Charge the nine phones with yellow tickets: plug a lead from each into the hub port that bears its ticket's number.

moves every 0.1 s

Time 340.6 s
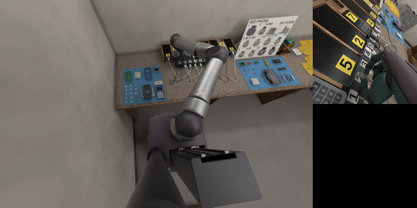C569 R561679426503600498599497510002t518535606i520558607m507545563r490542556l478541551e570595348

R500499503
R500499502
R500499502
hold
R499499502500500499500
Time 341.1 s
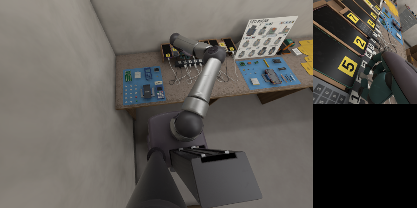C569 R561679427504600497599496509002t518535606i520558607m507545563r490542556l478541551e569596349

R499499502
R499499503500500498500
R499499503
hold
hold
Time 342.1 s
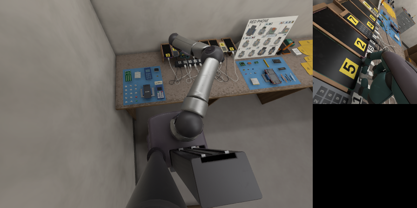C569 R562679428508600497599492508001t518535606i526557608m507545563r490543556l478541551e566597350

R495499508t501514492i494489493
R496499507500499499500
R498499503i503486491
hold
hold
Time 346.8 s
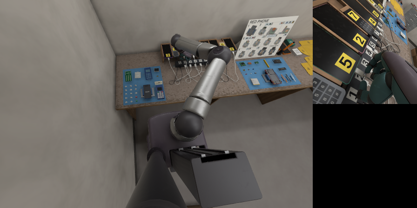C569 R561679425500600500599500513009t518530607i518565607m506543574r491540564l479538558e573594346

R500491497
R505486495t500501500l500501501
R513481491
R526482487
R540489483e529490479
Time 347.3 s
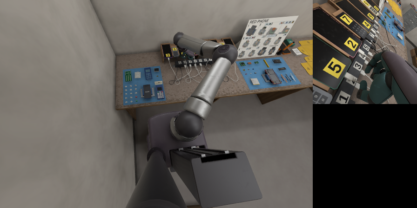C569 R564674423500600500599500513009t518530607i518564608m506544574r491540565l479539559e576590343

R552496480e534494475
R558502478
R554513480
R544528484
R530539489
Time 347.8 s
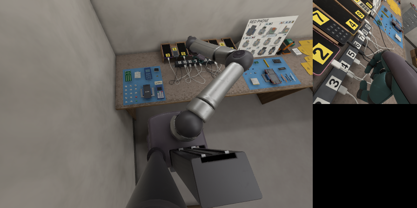C569 R586678415500600500599500513008t518531607i518564608m506544574r491540565l479539559e588589334

R516544493
R507539496
R502531498
R501521499
hold
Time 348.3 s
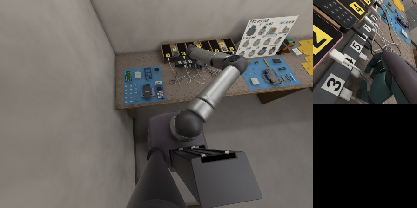C569 R589692414500600500599500513008t518531607i518564608m506544574r491540565l479539559e590597335

hold
hold
hold
Rt500504500i500495500
hold
Ri500495500
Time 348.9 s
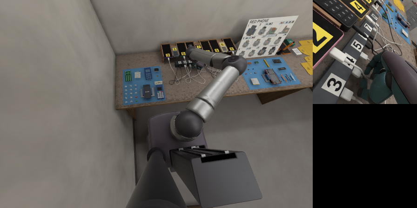C569 R589693414500600500599500513003t518534607i518560608m506544574r491540565l479539559e589597335

Rt500502500i501495500
Ri501495500
Rt500502500i501495500
Rt500502500i500495500
Rt500503500i500496500
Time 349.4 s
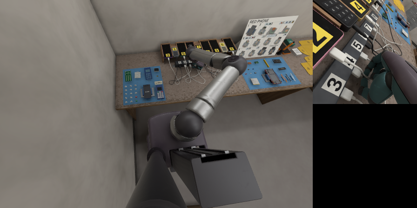C569 R589693414500600500599500513000t518536607i519554608m506544574r491540565l479539559e589597335

Rt500503500
Rt500504499i500497499
Rt500505499i501495498
R499499502t500505499
R499499504t500501499i500498499
R497498507t500506496i501494496m500500499r499501499l500500499
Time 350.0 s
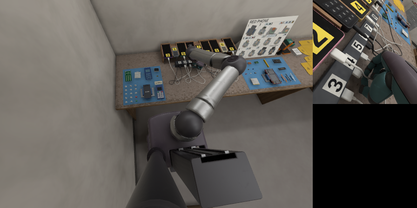C569 R589693415500600500599500513000t517539607i519552609m506544574r491540565l479539559e589598336

R496497509t501511493i502489493m500500497r500500497l501500497
R496496510t503514491i503487491m500500497r500500497
R496496510m500500497r500500497l501501497
R496498510m500500497r500500497
Rt503514491m500500497r500500497l500500498
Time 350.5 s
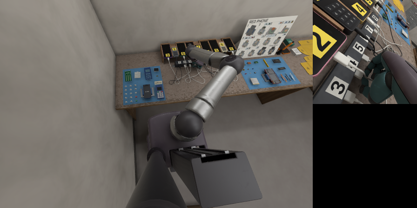C568 R589692417500600499599500512000t517540607i519551609m506544569r490540561l479540555e587598338

R495500508m500500497r500500497l500500498
Rm500500497l500500498
Rm500500497r500501498l500501498
Rm500500497l500501498
Rm500500497
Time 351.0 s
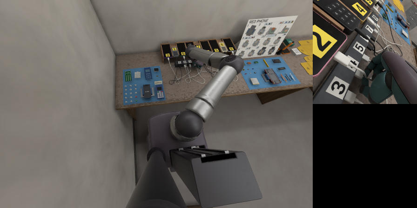C568 R589692417500600500599500512000t516540607i519552609m507544564r491541558l478541552e587599338

Rm500501498r499501499l500501499
R496499505t503511492i503489492m500501500
R499499499500500500500t502501498i501500496m500500502r500500503l501499502e503502498
R500499497t501490499i499512499m500499507r500501505l500499504
R499499497t501485500i498516500m500499505r500499507l501498506
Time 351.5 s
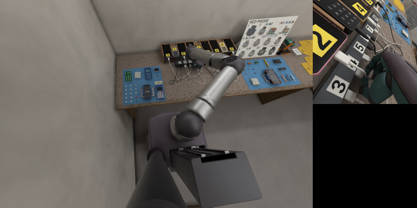C569 R589693416500600500599500512000t517538606i519555607m507544566r490541560l479541554e588599337

Rt500485501i498516501m500500506l500499505
Rt500493500m500500506r500499503l500499504
R500495497i500502500r500500502
R499490497i500498500
R499481496t499499500
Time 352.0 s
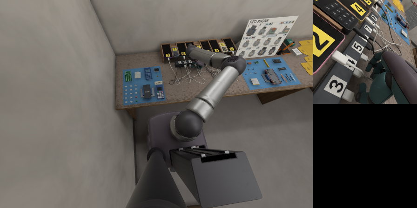C569 R589691415500600500599500512016t518525606i517569608m507544575r490540566l478539560e589598336

R499469495
R499457493t499500500
R501445489t500501500
R502443477
R504448462500499500500e517458464
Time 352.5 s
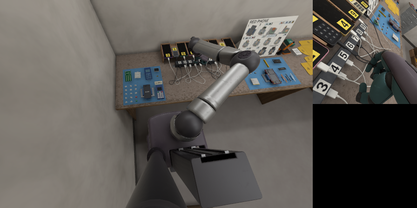C569 R589673410500600500599500512016t517525606i517568608m507544575r490540566l478539560e591586330

R506458448e521460455
R508466439e522463450
R508471435e519464447
R508474433e515464444
R507476436e510467446
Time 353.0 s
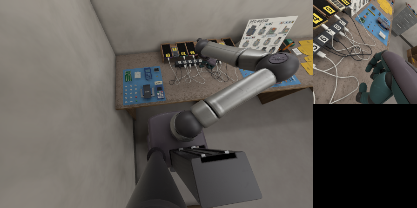C569 R592660389500600500599500513015t517526606i517568608m507544575r490540566l478539560e599570310

R506479443
R505483454
R503488465
R503492476
R501495487
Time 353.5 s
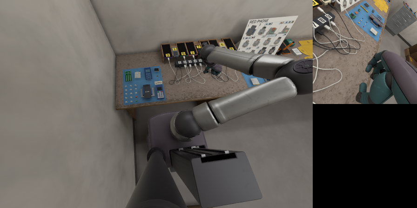C569 R594654370500600500599500513015t517526606i517568608m507544575r490540566l478539560e600561294

hold
hold
hold
hold
hold
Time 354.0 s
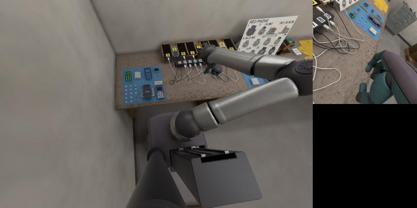C569 R594653370500600500599500513015t517526606i517568608m507544575r490540566l478539560e600560293

hold
hold
hold
hold
hold
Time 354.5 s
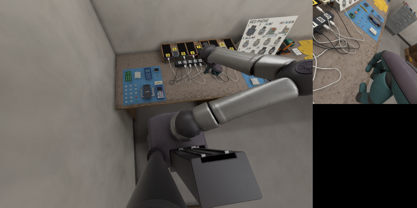C569 R594653370500600500599500513015t517526606i517568608m507544575r490540566l478539560e600560293

done
